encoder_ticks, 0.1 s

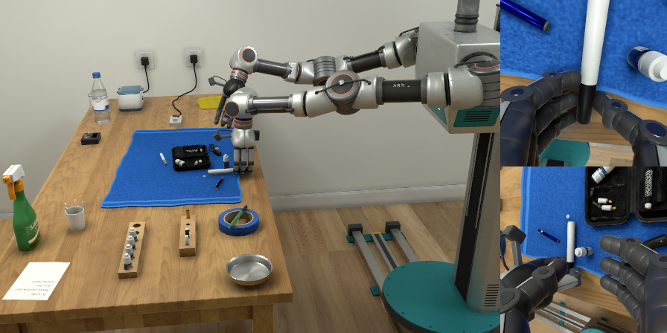R joints 66 19 -37 52 -112 78 -81, 778 -126 151, 32 51 -80, 21 -86 -47, 32, tips 0 -25 145, 23 24 147, 0 24 147, -23 24 147. L joints 79 -16 -50 6 -136 80 -61, 724 -16 21, 7 1 -100, 14 -99 0, 11, tips 0 17 144, 23 -11 146, 0 -12 146, -23 -12 146. Torso joints 599. Base. Camera 687 1633 769, 0 -91 -41, -100 1 -3
2796,2265,1624,2643,774,2933,1125,32,0,-25,145,23,24,147,0,24,147,-23,24,147,2941,1867,1484,2118,496,2957,1356,11,0,17,144,23,-11,146,0,-12,146,-23,-12,146,599,0,0,2048

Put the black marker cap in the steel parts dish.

2796,2265,1624,2643,774,2933,1125,32,0,-25,145,23,24,147,0,24,147,-23,24,147,2941,1867,1484,2118,496,2957,1355,0,0,-7,133,23,3,141,0,1,141,-23,0,141,599,0,0,2048
